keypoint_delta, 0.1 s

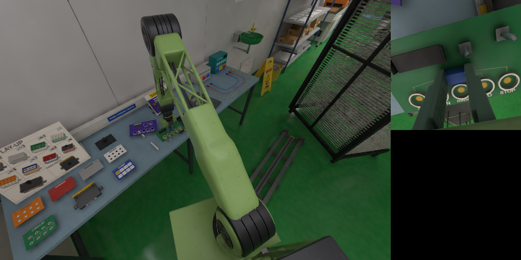R -193 869 757, 0 100 0, 75 0 66, 25. Base. Camera 934, 0 75 66, 100 0 0

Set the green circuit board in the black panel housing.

R535501533504500508494500495 B500500500
